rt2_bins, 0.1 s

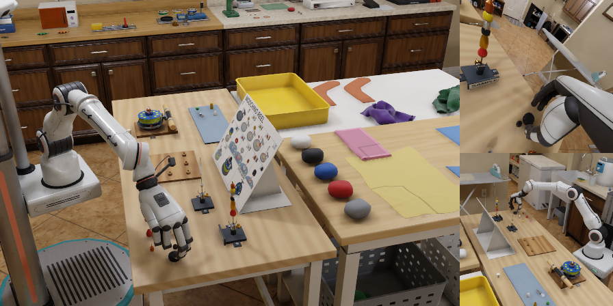R 194 -782 49, 0 0 -100, 14 -99 0, 49, tips 22 31 177, 33 102 178, 9 102 178, -14 57 94, -30 56 84. Base. Camera -268 -1876 999, 46 75 -48, 85 -53 -2

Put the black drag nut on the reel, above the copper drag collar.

0 128 128 123 128 128 128 162 128 128 128 128 128 128 128 128 128 128 128 128 128 128 128 128 128 128
